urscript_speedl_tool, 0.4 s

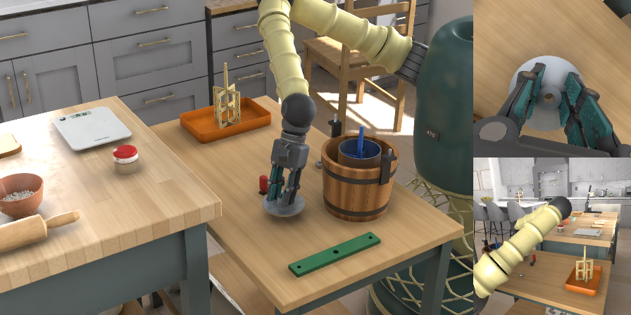R 94 943 1415, -19 95 -25, -79 0 61, 31. Camera 1010, -1 50 86, 100 2 0

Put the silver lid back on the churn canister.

speedl(in_tool([0.055, -0.016, -0.224, 0.02, 0.00, -0.05]), a=5)
rq_move(205)
